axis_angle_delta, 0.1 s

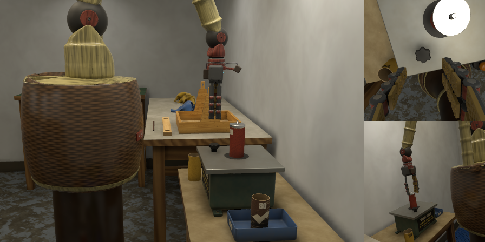R 422 238 325, 0 0 -100, 10 -99 0, 58. Base. Camera 596 -1128 574, -21 96 -20, 98 22 0

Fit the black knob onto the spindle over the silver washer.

position: -0.2 0.2 -4.7; rotation: 0.02 0.01 1.00 3.1
base: 0.0 0.0 0.0
